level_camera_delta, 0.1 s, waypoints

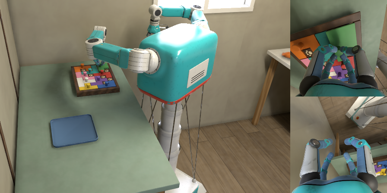R 100 819 1898, 0 100 -1, -73 -1 -69, 44, tips 0 -29 123, 28 0 123, 0 29 123, -29 0 123. L -235 918 1750, -1 100 0, 69 1 72, 14, tips 0 14 122, 13 0 121, 0 -14 121, -14 0 121. Base. Camera 993, 3 55 83, 100 -6 0

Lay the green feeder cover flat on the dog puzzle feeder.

R500500499500500499500t500500500i499500500m500499500r500500500 L500504501500500500486t500479486i471500479m500528480r528500480 B500500500
